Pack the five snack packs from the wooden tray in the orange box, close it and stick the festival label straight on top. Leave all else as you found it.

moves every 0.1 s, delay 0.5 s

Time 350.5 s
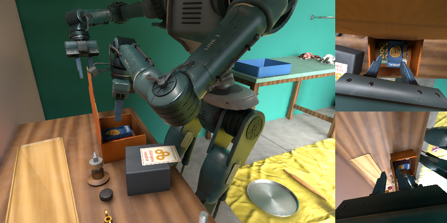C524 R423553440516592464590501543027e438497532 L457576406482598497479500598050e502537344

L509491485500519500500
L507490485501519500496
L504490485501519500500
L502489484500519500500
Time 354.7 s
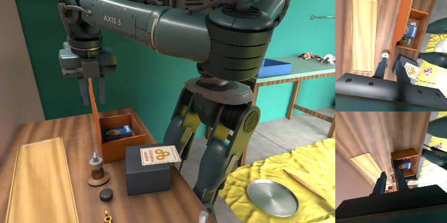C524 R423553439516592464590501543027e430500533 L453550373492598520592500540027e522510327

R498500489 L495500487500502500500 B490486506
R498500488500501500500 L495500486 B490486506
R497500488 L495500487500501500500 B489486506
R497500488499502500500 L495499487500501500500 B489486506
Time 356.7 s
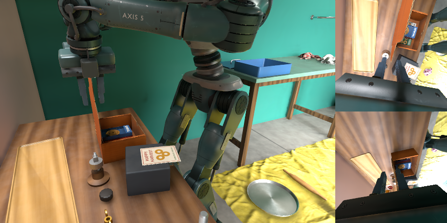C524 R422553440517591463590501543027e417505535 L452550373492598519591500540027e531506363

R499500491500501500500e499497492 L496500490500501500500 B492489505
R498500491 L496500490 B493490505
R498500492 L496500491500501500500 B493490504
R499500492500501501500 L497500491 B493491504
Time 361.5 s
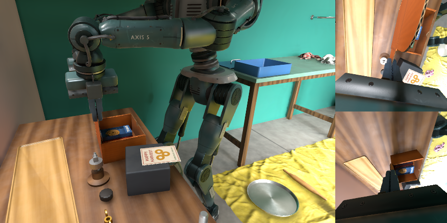C524 R425566436516592463591500541001e416511531 L452564377492598519591500540001e527509389

R509500501500519500500 L504500505500482500500e512500495
R509500500500519500500 L504500505500481500500
R509500499500518500500 L505500506500481500500
R508500498500518500500 L504501506500482500500
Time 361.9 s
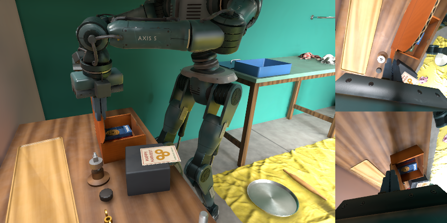C524 R428566437508591460598501520001e416511533 L454564378487598517581501559001e533510387

R508500498500518500500 L503501506500482500500
R508500498500519499500 L503500507500482500500
R509500497500519499500 L503500507500482500500
R508500496500518500500 L502501507501482500500
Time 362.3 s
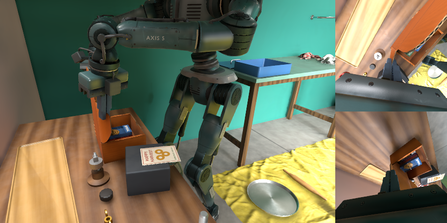C524 R432566437496591459600501493001e416512533 L456564380483598513562501578001e538511385

R508500496500518500500 L501501507501481500500
R508500496500518500500 L501500507500481500500
R508500495500518500500 L501500507500482500500
R507500494500518500500e507502480 L501501507500482500500
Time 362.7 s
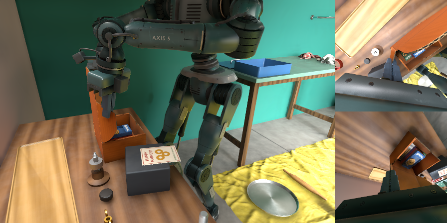C524 R435566436486591461594500467001e417514530 L457564382480598508540501592001e542513384

R507501494500518501500 L501501507500482502500
R508501495499518502500 L502501508499482503500
R509502495498517503500 L502502508499483504500
R508503495498517504500 L502503508499483505500e508503499
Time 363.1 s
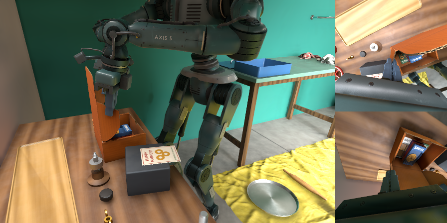C524 R438566435476591466582501443001e420517523 L458564385479598502513501599001e544514384

R509504495497516506500 L504504509499484507500
R510506496495515508500e512503481 L506505509498485509500
R511507498494513510500e510497481 L507507509497487512500
R510508499494511511500e510495480 L507509509497489513500
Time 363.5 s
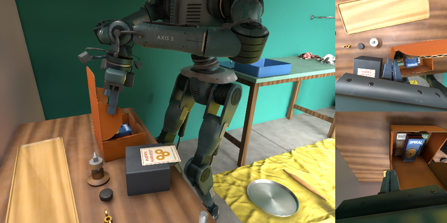C524 R442566433466590472564501423001e423518515 L458564388477597495486501599001e545516384

R510510500493508513500e511495480 L508511508497492515500
R510512501493505514500e512496481 L510512508496495516500
R510513503493502515500e513497481 L511514507495498516500
R509513504494500515500e515498481 L511515506494500516500
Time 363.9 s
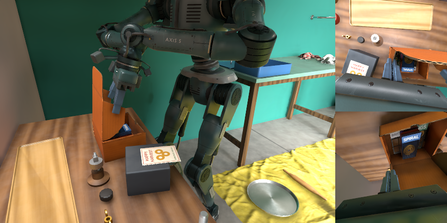C524 R446568431451584476544500410001e429521507 L460565391468594486464501593001e550518384

R507514504495499516500e516498481 L510516505493502515500
R506514504496498516500e518499481 L509516504492503514500
R504512503497497514500e517499483 L508514503493504512500
R503509502498497510500e513496486 L506511503495503509510
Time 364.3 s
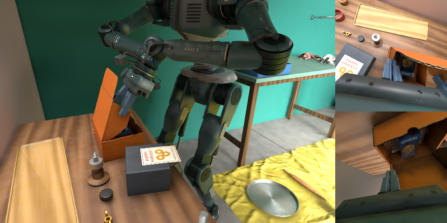C524 R450572431433569473535497406001e433519498 L464569394449583476454498589001e561522385

R501505501500498505500e508496491 L503508502497502504500
L501504501
hold
hold
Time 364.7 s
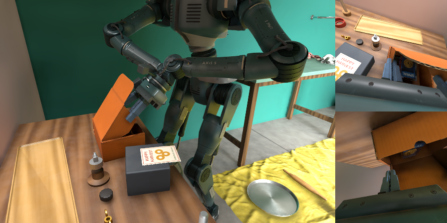C524 R453578433419548466537497407001e440519490 L468574395432565468456498590001e574528388

hold
hold
L508493503502500496506
L516487505503501492510
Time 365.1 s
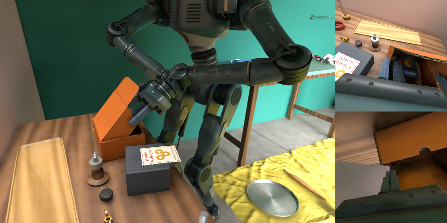C524 R453580433417542463540499408001e444518487 L469576396427560467458499591012e579530390

L520484502502504491500
L518486495499507491500
L513488486494511494500
L508492481491514496503
L505493479490515497500
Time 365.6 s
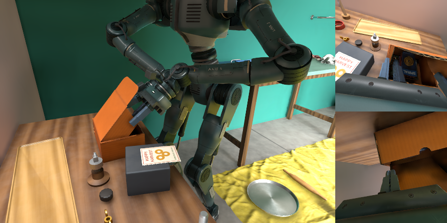C524 R453580433417542463540499408001e444518487 L470576397429562468458499591013e579529390

L501491481490515497508
L495488488490515495500
L488486494491515492508
L484484497492515491500
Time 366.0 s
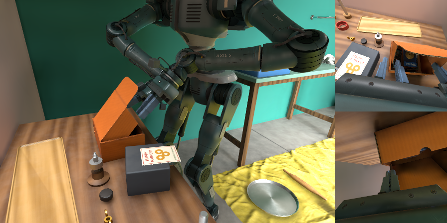C524 R453580433417543464540499408001e444518487 L477569395433569473467505594021e584519386

L484483498492515491509
L484482498491514491500
L484483498491514490509
R500500500 L484483498492515490500
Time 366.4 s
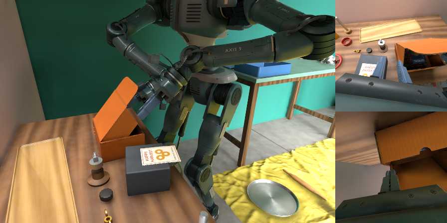C524 R453580433417543464540499408001e444518487 L478565388432570478489520597032e587512384

L485483498492515491507
L485483501492514491500
L486485504492514491505e474486496
L486487509492515491500e472488498
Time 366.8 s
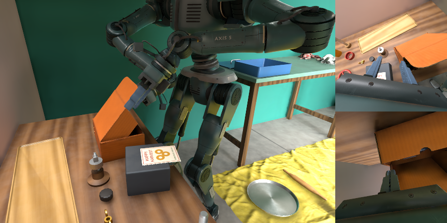C524 R453580433417543464540499408001e444518487 L471558387437576483513532594050e578508381

L488489513491514491500e474489499
L489491519491514491500e472493501
L490493524492514491500e472494502
L491495529492514491500e469493504
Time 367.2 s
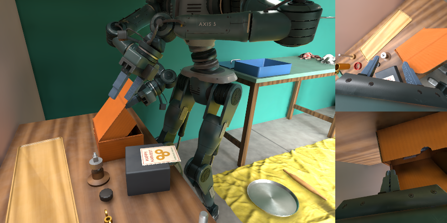C524 R453580433417543464540499408001e444518487 L464551386445582486537539584065e568504379

L492497531492514491503e469492505
L492497533492514491500
L494500531493513491500
L502506524495509494500
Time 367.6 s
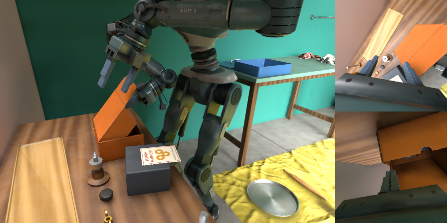C524 R453580433417543464540499408001e444518487 L459546392453587486559542569070e557500378

L511514517497504497500
L516520512
L515524509
L511527506501501500500
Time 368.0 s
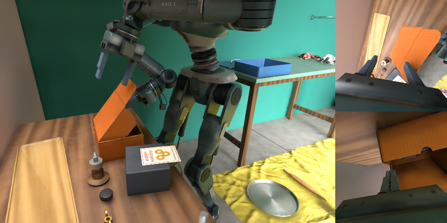C524 R453580433417543464540499408001e444518487 L455545405463591485577540550073e543497381

L506529503
L502527501
L499524499
L498514499
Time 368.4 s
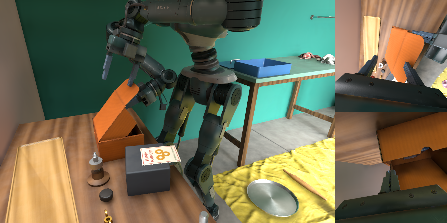C524 R453580433417543464540499408001e444518487 L458549413467593483583538541073e540498382

L499506499
hold
hold
R500499500500501500511
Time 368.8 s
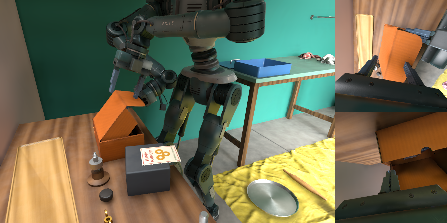C524 R453580433417542463540499408001e444518487 L461561414466593483583538541073e542504382

hold
hold
hold
R502500501
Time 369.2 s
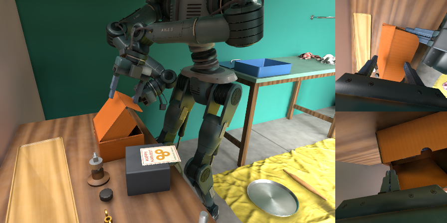C524 R453580433417543464540499408001e444518487 L461564414467593484583537541073e542506383

R511495505e505492492
R519490511e508483486
R513490523500498496500e496479494
R499495533501497491514e477481511
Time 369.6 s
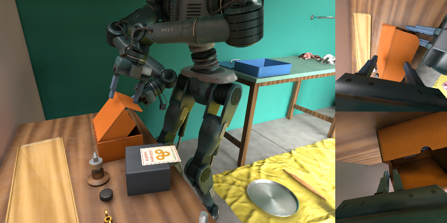C524 R453579433417543464539499408012e444518487 L461564414467593484583537541073e542506383

R480497531502497486500
R468497522502497483529
R461495511502496482500
R460495504502496482526
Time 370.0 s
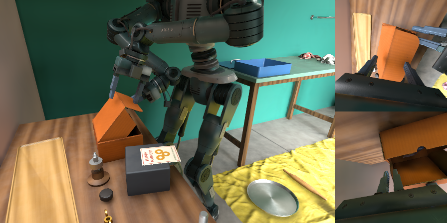C524 R458577436417543464540499408012e446515484 L461564414467593484583537541073e542506383

R461495498502496482500e469469548
R464498493502495482516e477473544
R467501486501495482500e485479534
R470504481501495482500
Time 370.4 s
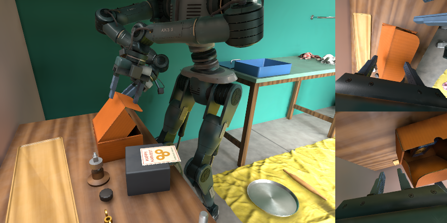C524 R449575448430560461543492410039e432505493 L461564414467593484583537541073e542506383

R474508474502495482500
R477510469502495482500
R481513465502496482500
R485515463501496482500
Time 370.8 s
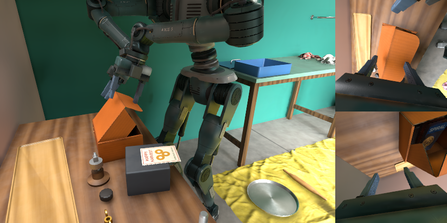C524 R433574446451577459546483413068e418493513 L461564414467593484583537541073e542506383

R495518459501495482500
R504520457501495482500
R516523456501495484500
R524525459501496486500
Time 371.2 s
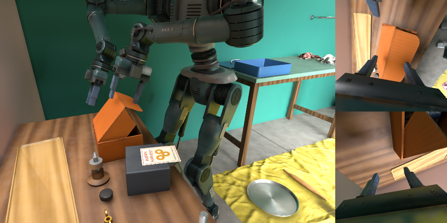C524 R422577435475588459546474415068e416489518 L461564414467593484583537541073e542506383

R528524465502497488500
R526520473502497490500
R522513485501498494500
R516507497
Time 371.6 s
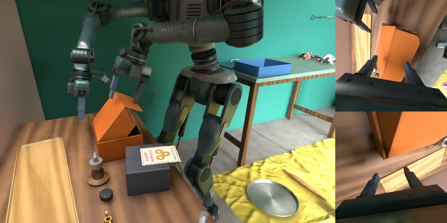C524 R421585417501592460543464418068e421498508 L461564414467593484583537541073e542506383

R509503502
R504502502500500499500
R502501501500500499500
R502501501
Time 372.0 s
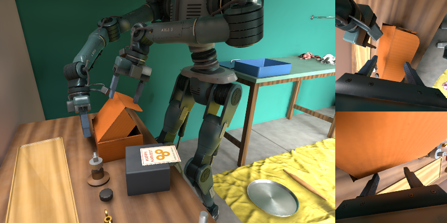C524 R431594404518591462541458419068e435514493 L461564414467593484583537541073e542506383

R502501501
hold
L499501499500500501495
L499505497499501503500
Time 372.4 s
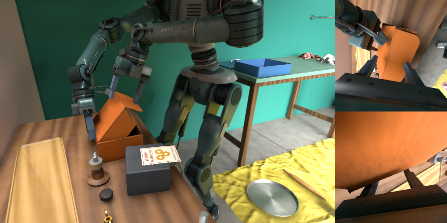C524 R435595404519591462540458419068e436515492 L461564414467593484583537541073e542506383

L498509495497502505493e506502499
L497512494496502506500
L495511495497502507495
L495512496497501507500
L496512497497501506500
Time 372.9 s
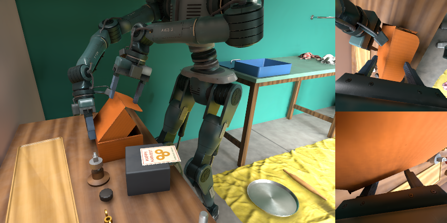C524 R435595404519591462540458419068e436515493 L461564414466593484583537541068e542506383

L499513499
L502515501500500499500
L504516502502500497497
L504517502502500496509
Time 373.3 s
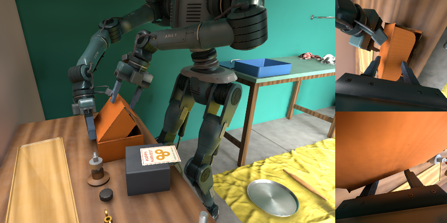C524 R435595404519591462540458419068e436515493 L459568412458589481581546537056e544508382

L504516502502500496500
L503515502502500496500
L502512501
L502508501501500498520
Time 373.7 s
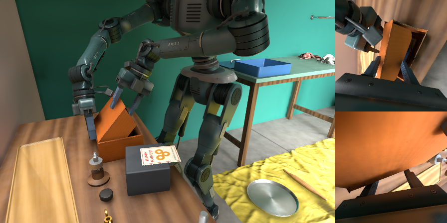C524 R435595404519591462540458419068e436515493 L459574411454586479579550535057e545511383

L504505502503500494500
L507502503505500489521
L508500503505499487500
L508501504505500487510
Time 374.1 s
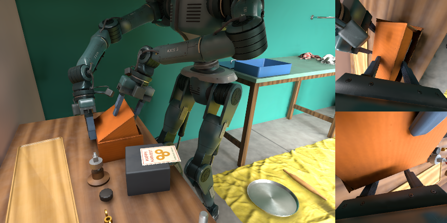C524 R435595404519591462540458419068e436515493 L461580412459589481582545536056e545513384

L507505503505500489500
L505508502504500492507
L505512502503500493500
L504513502503500494500
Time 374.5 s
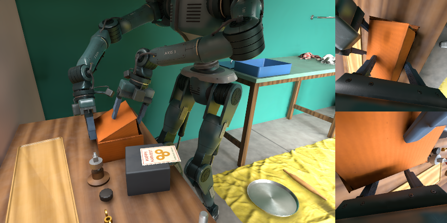C524 R435595404519591462540458419068e436515493 L462583413467593485585536538083e543513384

L504514502502500496500
L503512501e498502501
L502508501
hold
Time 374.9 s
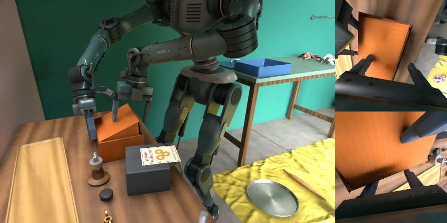C524 R435595404519591462540458419068e436515493 L465584414482598492589520540100e540512385

hold
L501490500
L503477499500500500492
L508469491498501505500
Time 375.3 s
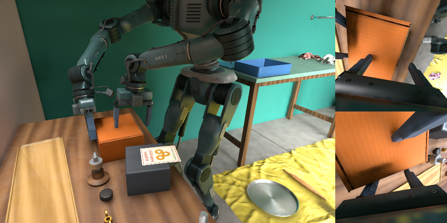C524 R435595404519591462540458419068e436515493 L467589415487599494590514541100e538514386

L518473484497503510487
L525483478496504514500
L527494476496505516488
L529499475496505516500
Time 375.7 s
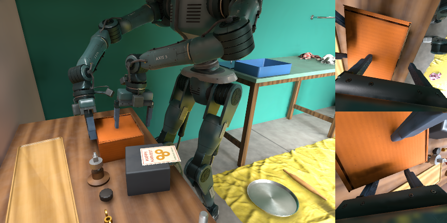C524 R435595404519591462540458419068e436515493 L467588415487599494590514541100e538513386

L529499475495505516488
L529499475495505517500
L529499475495505517488
L529498475495504517500
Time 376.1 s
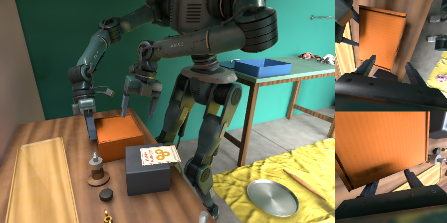C524 R435595404519591462540458419068e436515493 L473577409474596491589528537082e552508381

L529498476495504517488
L528497476495504516500
L527498477495504516494
L520503479497504512500
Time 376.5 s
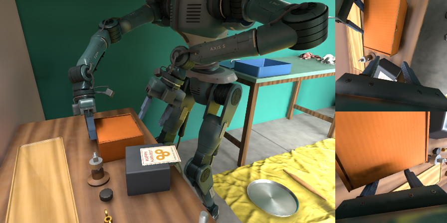C524 R435595404519591462540458419068e436515493 L485577398451586487582551527061e579506381

L514510482498503507500
L507512482498502504500
L507514483499501504500
L505514484
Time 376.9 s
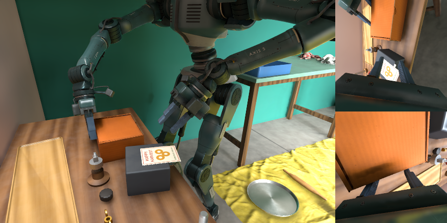C524 R435595404519591462540458419068e436515493 L498576388431571484568571518041e601501387

L504516486
L501512490
L501508495
L500503497
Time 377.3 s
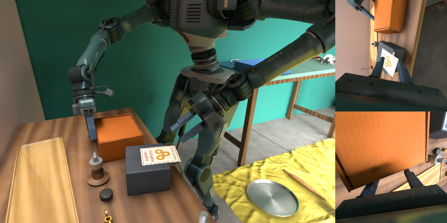C524 R435595404519591462540458419068e436515493 L505579380422561484560579512036e607500391

hold
hold
L494501499
L487501498500501500495
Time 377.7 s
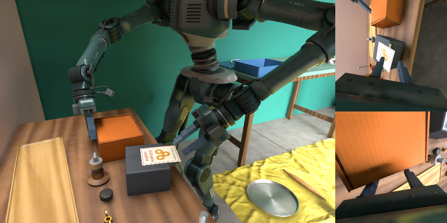C524 R435595404519591462540458419068e436515493 L506585374421559485558581512036e607505392

L484500497
L486498497499500500487
L492495498
L496493499500500500500
